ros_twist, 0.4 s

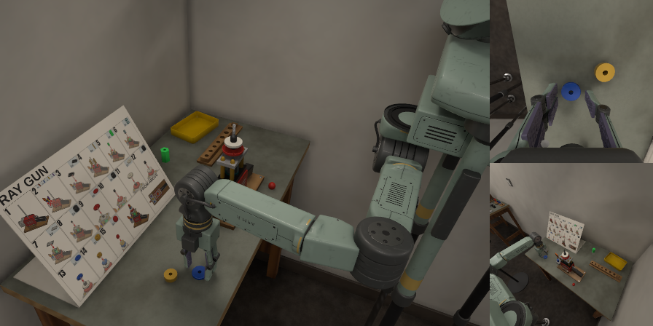R 571 372 805, -1 0 -100, 100 8 -1, 48. Base. Camera 244 870 1571, 33 -72 -61, -89 -45 6

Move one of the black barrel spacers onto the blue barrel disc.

twist: {linear: {x: 0.008, y: -0.040, z: 0.220}, angular: {x: 0.01, y: -0.01, z: 0.00}}
gripper: {position: 0.043}
cmd_vel: {linear: {x: 0.000, y: 0.000}, angular: {z: 0.000}}
